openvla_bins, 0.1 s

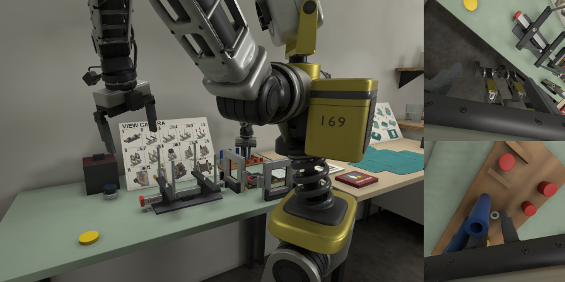R 186 98 1344, 1 97 24, 97 5 -22, 22. L -185 -10 574, 4 87 48, 59 -41 69, 110. Base. Camera 450, -1 -97 -24

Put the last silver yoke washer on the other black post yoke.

128 129 128 128 128 128 52 128 128 128 128 128 128 255 128 128 128
